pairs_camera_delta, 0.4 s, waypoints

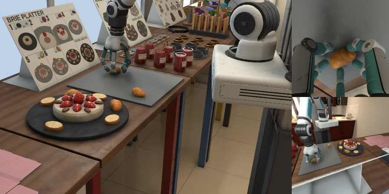R -126 -123 1567, -5 92 40, -89 -22 40, 56, tips 0 -35 146, 34 -11 146, 21 29 147, -21 29 147, -34 -11 146. Camera 1413, 4 -92 -40

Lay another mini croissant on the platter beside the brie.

position x=-1 y=+5 z=+2 rotation rx=+0.1 ry=+0.0 rz=+0.1 grip=-4 thumb thumb_x=+0 thumb_y=+2 thumb_z=+1 index index_x=-3 index_y=+1 index_z=+0 middle middle_x=-2 middle_y=-3 middle_z=+0 ring ring_x=+2 ring_y=-3 ring_z=+0 little little_x=+3 little_y=+1 little_z=+0
